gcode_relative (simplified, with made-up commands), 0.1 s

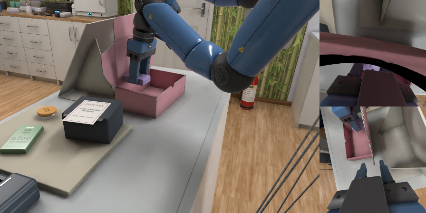R 688 -41 211, -12 52 -85, 97 24 0, 40. L 579 173 104, 15 4 -99, 24 -97 0, 49. Base. Camera 19 720 381, 58 -68 -44, -75 -66 3

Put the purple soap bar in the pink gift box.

T2 G91 G1 X0.3 Y0.2 Z-4.6 A0.0 B0.0 C0.0 S37.0
